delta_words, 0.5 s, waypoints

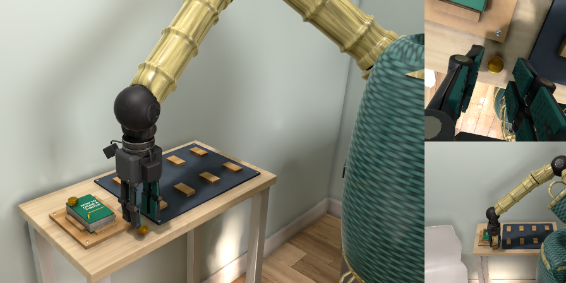R -136 503 766, -1 100 0, 71 0 71, 36. Camera 551, 1 40 92, 100 -3 0

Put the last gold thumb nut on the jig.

R right 2 down 33 near 1
